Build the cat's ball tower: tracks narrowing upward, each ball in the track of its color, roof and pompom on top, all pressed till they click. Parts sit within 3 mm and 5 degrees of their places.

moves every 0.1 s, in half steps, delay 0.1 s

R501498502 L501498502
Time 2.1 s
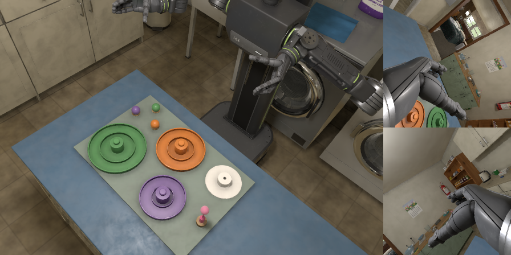C554 R463652462468500405408479532080t513490603i518589604m503590605r489590602l476588586e474664565 L556660413401499483484465592081t513510603i518411604m503411605r489410602l476412586e657685420

B504496500
B512486500
B521475500
R486506505 B526470500
B523474500
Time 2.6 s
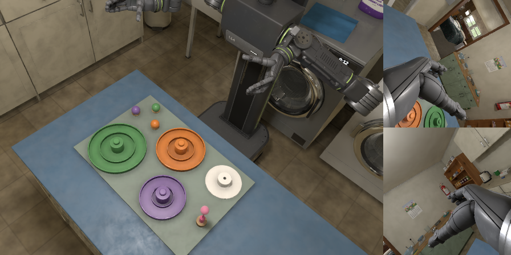C554 R455651462468500405408479532080t513490603i518589604m503590605r489590602l476588586e467664565 L548660413401499483484465592081t513510603i518411604m503411605r489410602l476412586e650685420

B513484500
hold
hold
hold
hold
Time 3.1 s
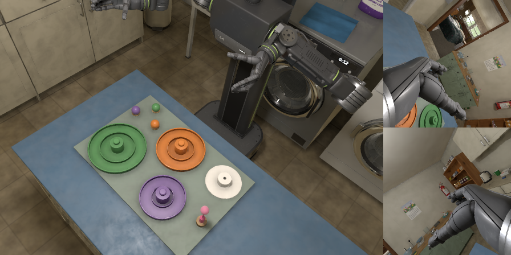C554 R448651463468499405408479532080t513490603i518589604m503590605r489590602l476588586e457664566 L541660414401499483484465592081t513510603i518411604m503411605r489410602l476412586e642685421

hold
hold
L503498505
hold
hold
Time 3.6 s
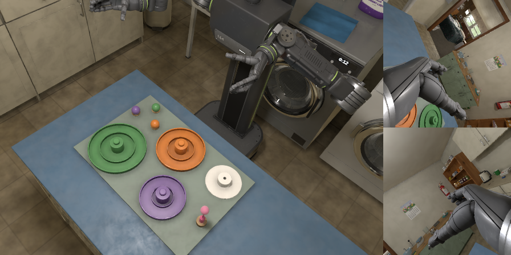C554 R446652463468500405408479532080t513490603i518589604m503590605r489590602l476588586e457664566 L539660414401500483484465592081t513510603i518411604m503411605r489410602l476412586e641685421

hold
hold
hold
hold
Lr500503501
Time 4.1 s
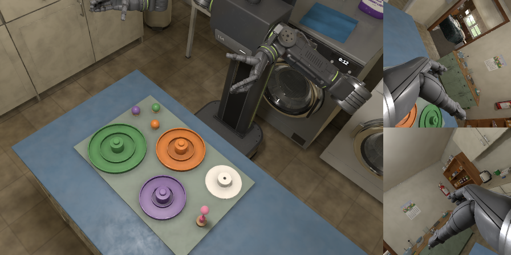C554 R446652462468500405407479532080t513490603i518589604m503590605r489590602l476588586e457664565 L539660414401500483484465592081t513510603i518411604m503411605r489410602l476412586e641685421

Li501500500m501500500r500520500l501510505
Li502500500r501549484l504536503
Lm502500500r502550462l506553484
Lr502529458l504541461
Lr501508473l502517463
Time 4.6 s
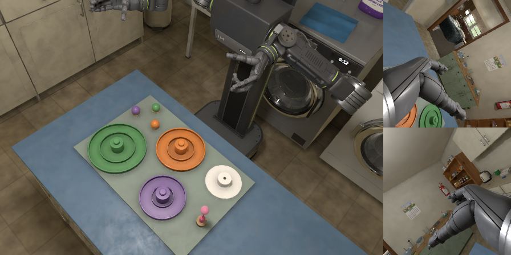C554 R446652462468500405408479532080t513490603i518589604m503590605r489590602l476588586e457664565 L539660414401500483484465592081t513510603i520411604m505411605r491464575l481461580e641685421

Lr500501491l500501481
Lr500500498l500498495
Lr500500498l500499498
L494506509506504501500
L480518520518514504500r500500498
L459536539536526506500r500500498
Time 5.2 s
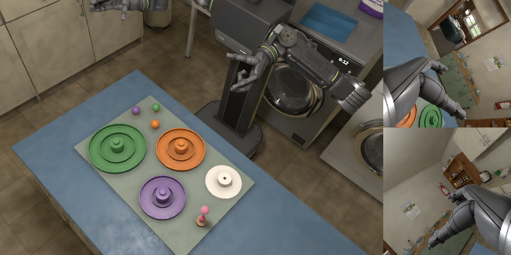C554 R446652462468500405408479532080t513490603i518589604m503590605r489590602l476588586e457664565 L539660414401500483485464592081t513511603i520411604m506411605r491466558l482467550e641685421

L443552561559536510500
L429566587583546512500e471508486
L425572615609552515500e471514484
L428568637636554516500e464518484
L439554652663552512500e458524483
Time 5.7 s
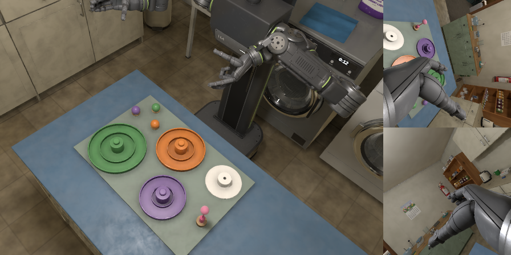C554 R446652462468500405408479532080t513490603i518589604m503590605r489590602l476588586e457664565 L526672429401493509511426566081t513511603i520411604m506411605r491466556l482467550e636686418

L450532654690546505500e451532483
L459504639712538494500e450538482
L462482613730530481500e447544484
L461468572740522469500e446552487
L453468526748514456500
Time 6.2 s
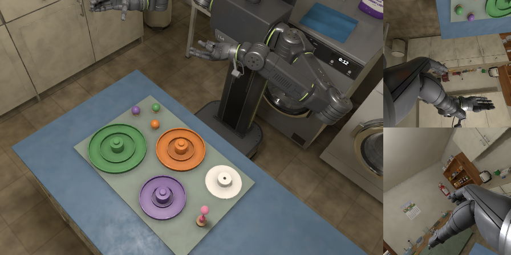C554 R446652463468500405408479532080t513490603i518589604m503590605r489590602l476588586e457664565 L515677459405470509517428433081t513511603i520411604m506411605r491466556l482467550e626693414

L440488481749506446500
L428522448746496438500
L424566429735488433500
L428610423721480431500e451568508
L441646434701472430500e458564510
